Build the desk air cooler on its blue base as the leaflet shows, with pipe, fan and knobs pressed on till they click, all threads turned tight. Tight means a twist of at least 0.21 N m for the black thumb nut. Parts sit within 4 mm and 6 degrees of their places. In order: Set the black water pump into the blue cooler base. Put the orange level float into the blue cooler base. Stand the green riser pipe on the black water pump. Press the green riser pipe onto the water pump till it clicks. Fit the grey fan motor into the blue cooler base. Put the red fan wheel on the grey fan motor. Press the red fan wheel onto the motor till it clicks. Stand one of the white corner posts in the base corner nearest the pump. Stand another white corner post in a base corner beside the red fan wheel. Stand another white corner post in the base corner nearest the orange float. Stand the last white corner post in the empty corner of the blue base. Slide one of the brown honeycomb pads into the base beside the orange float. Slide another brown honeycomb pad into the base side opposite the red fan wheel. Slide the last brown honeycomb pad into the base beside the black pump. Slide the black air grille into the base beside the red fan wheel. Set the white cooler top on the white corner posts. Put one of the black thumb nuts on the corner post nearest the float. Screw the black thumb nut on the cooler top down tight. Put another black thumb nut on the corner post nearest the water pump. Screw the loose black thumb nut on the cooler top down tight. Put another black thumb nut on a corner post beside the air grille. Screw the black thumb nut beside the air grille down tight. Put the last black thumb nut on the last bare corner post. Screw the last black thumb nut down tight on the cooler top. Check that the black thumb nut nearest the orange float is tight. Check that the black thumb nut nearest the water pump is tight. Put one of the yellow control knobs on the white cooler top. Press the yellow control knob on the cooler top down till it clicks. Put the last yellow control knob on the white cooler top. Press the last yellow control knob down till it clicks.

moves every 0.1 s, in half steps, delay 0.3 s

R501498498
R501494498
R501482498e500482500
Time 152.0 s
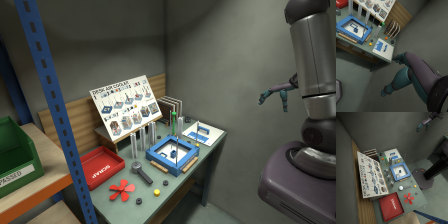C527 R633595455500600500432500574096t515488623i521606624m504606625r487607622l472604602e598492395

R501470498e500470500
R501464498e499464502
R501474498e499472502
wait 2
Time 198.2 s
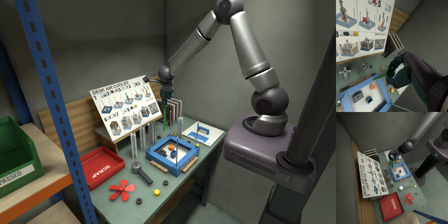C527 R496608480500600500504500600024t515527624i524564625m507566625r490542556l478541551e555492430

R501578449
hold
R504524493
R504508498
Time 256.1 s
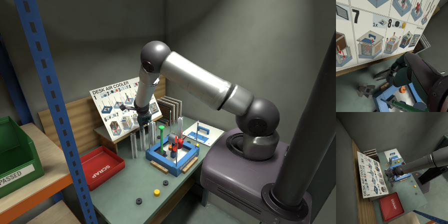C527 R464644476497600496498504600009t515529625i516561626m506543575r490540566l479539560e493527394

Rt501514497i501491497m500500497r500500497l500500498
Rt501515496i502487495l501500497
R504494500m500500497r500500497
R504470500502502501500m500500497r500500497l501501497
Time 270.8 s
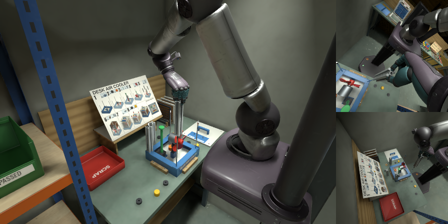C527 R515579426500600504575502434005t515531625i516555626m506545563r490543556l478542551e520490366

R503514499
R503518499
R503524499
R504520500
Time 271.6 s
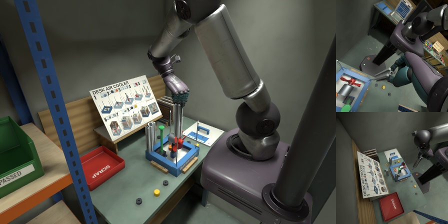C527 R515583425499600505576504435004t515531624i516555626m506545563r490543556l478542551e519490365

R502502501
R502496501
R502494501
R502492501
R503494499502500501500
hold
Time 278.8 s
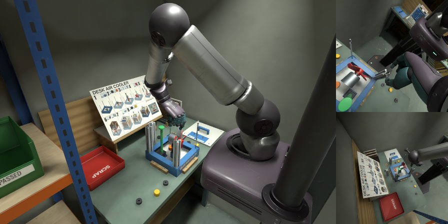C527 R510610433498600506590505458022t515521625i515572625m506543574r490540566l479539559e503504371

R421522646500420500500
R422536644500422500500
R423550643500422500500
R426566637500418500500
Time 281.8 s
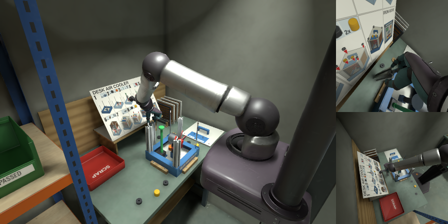C527 R477644492495600499552504585025t515519625i515575625m506543574r490540566l479539559e493536402

Rt500505500i500495500
Rt500505500i500495500
Rt500505500i500494500
Rt500505500i500494500
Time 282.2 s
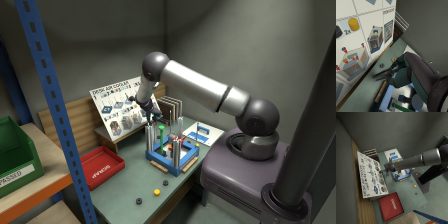C527 R477644491495600499552504585015t515526625i515569626m506543574r490540566l479539559e493536402

Rt500500499i501493500
Ri501493499
Ri501492499
Rt500501500i501493499
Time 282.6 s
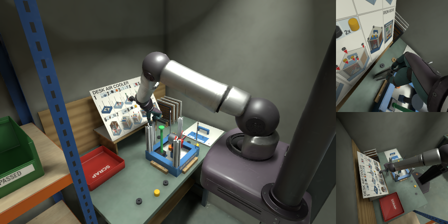C527 R477644491495600499552504585008t515530625i515563626m506543574r490540566l479539559e493536402

Ri500497499
Rt501507499i501495498m500500499
Rt501513497i501492497m500500497r500500497l500500498
Rt501514496i502489496l501500497
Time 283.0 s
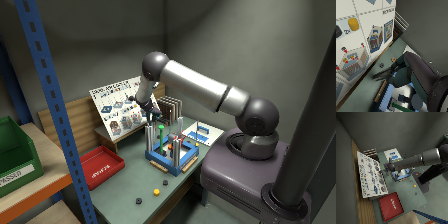C527 R477644492495600499552504585008t515527624i516558626m506543574r490540566l479539559e493536402

Rt501512497i502488496m500500497r500500497
R503482499t501511497i502488496m500500497r500500497l501501497
R503452499m500500497r500500497
R504412500m500500497r500500497l500500498
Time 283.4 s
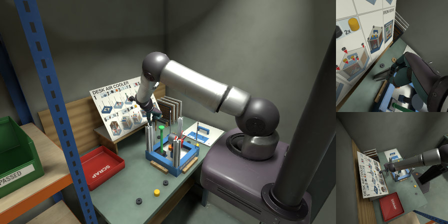C527 R477644491495600499552504585004t515531624i516557625m506543572r490540563l479539558e493536402

R507374500500502500500m500500497r500500497l500500498
R512348500
R513334501500504500500m500500497r500501498l500501498
R520330503500506500500
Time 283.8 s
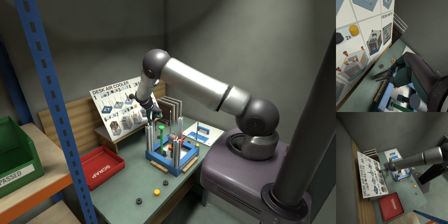C527 R477639492495600499552504585004t515531624i517556625m507544568r490540560l479540555e494532401

R526328504501506498500
R535330507499508497500m500501498r499501499l500501499
R546332509499508497500
R560338513498510499500
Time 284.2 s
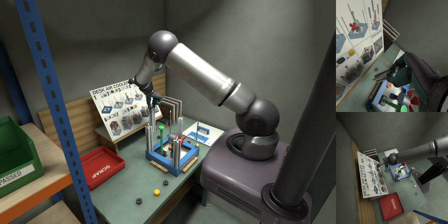C527 R479616492495600499553504585004t515531624i517556625m507544565r491541558l479540552e500518397

R578346517500510500500r500501499l500501499
R598372515500512500500
R621410513501516498500
R617460508499516497500
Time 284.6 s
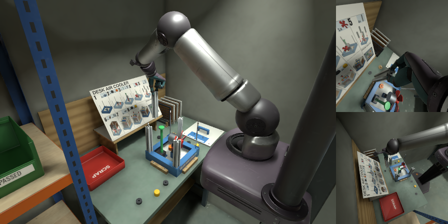C527 R484591493496600499557503582005t515531624i517556625m507545563r490541557l478541551e508506394

R592510502
R557534499499508497500
R530532497
R513518498
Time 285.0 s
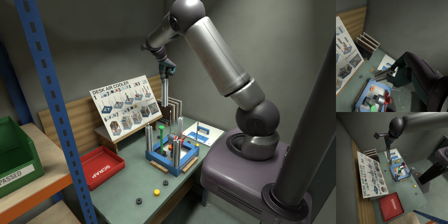C527 R500574495496600500563503578005t515531624i517556625m507545563r490542556l478542551e516497392

hold
hold
hold
R502506497501504503500
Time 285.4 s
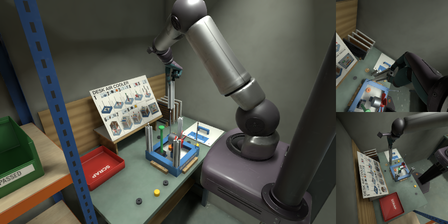C527 R507579495497600499565502576005t515531624i517556625m507545563r490542556l478542551e517497392

R502512497501508503500
R502516497
R504516498
R503520499
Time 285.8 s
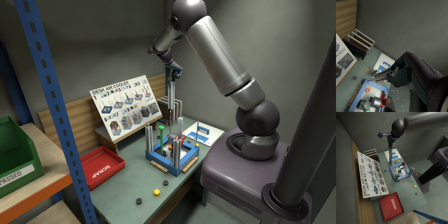C527 R507579495497600500566502576004t515531624i517556625m507545563r490542556l478542551e517497392

R503524499
R503520499
hold
R501504498502500501500
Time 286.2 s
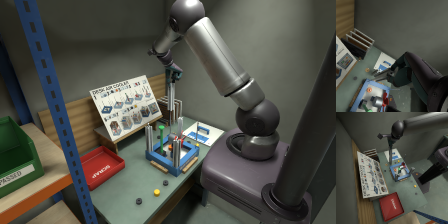C527 R507582495496600500568502573004t515531624i517556625m507545563r490542556l478542551e516498393

hold
Rt502511497r500501500
hold
R503498499
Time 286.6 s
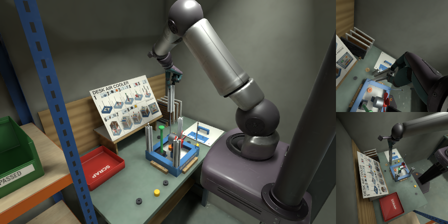C527 R507585495496600500568502573004t515531624i517556625m507545563r490542556l478542551e515499393

hold
R502498504t502513496i502487495
R502500513t502514496i502486495
R501504517501500503500
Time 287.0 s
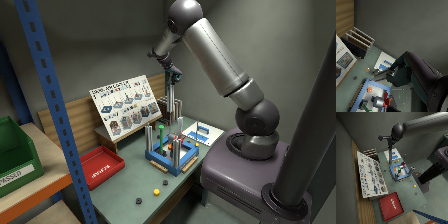C527 R507585495496600501568502573004t516531624i517556625m507545563r490543556l478542551e515499393

R503510514
R503518507
R504528498
R503542490
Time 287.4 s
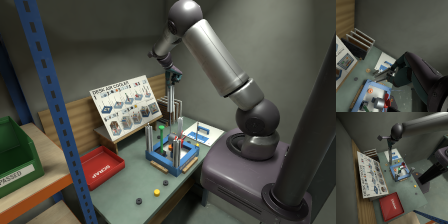C527 R506585497496600501568502573004t516531624i517556626m507545563r490543556l478542551e514500394

R503556488
R503568488
R503576490
R504582493
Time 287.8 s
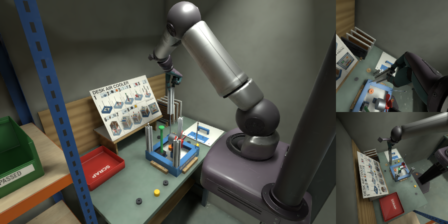C527 R507590497495600501568503573004t516531624i516556626m507545563r490543556l478542551e514501395

R503582495e478536521
R502584497e477538523
R502584497
R502584497
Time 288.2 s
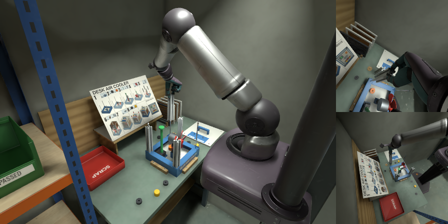C527 R507601496495600501568503573004t516531624i517556626m507545563r490543556l478542551e510505397

R502584497
R502584497
R502584497497500501500
R504574498496500500500
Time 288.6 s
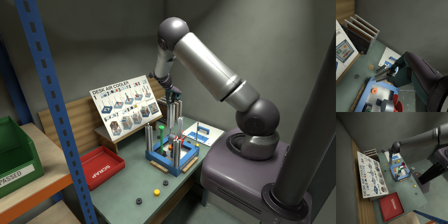C527 R507614495495600501568503573004t516531624i517556626m507545563r490543556l478542551e506511400

R504556498
R504538498
R502528497
R501520498
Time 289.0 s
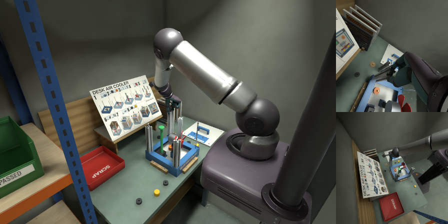C527 R507626495495600500568503573004t516531624i517556626m507545563r490543556l478542551e503518403

hold
R503506499
hold
hold
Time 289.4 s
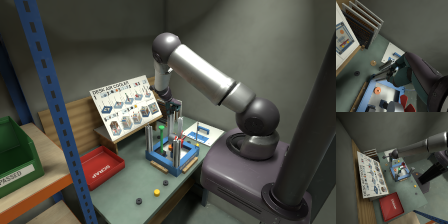C527 R507631495496600499568504573004t516531624i517555626m507545563r490543556l478542551e501522405

Rt501507498i501493497
Rt501500500i500500501
Rt500498500i500502500
Rt500496500i500504500
Rt500490500i499514499m500500502r500499502l500499501
Rt499486500i498519499m500497504r500497503l501497503
